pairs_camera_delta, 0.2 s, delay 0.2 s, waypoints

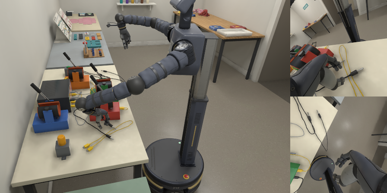R -161 -408 1772, 21 97 -15, 12 13 99, 28, tips 15 25 124, 24 68 126, 6 68 125, -10 40 66, -22 39 60. L -251 173 1310, 5 88 47, -58 41 -70, 27, tips 15 -26 124, 24 -68 125, 6 -68 126, -10 -40 66, -22 -39 60. Base. Camera 1711, 4 -85 -52

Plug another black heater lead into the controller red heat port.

R: position x=+0 y=-1 z=+0 rotation rx=+0.1 ry=+0.0 rz=+0.0 thumb thumb_x=+0 thumb_y=-1 thumb_z=+0 index index_x=+0 index_y=-1 index_z=+0 middle middle_x=+0 middle_y=+0 middle_z=-1 ring ring_x=+0 ring_y=+0 ring_z=+0 little little_x=+0 little_y=+0 little_z=+0 | L: position x=+20 y=-25 z=+43 rotation rx=+7.4 ry=+1.1 rz=-1.2 grip=-1 thumb thumb_x=+0 thumb_y=+1 thumb_z=+0 index index_x=+0 index_y=+1 index_z=+0 middle middle_x=+0 middle_y=+1 middle_z=+0 ring ring_x=+0 ring_y=+0 ring_z=+0 little little_x=+1 little_y=+0 little_z=-1 | base forward=+0 left=+0 turn_left=+0.0
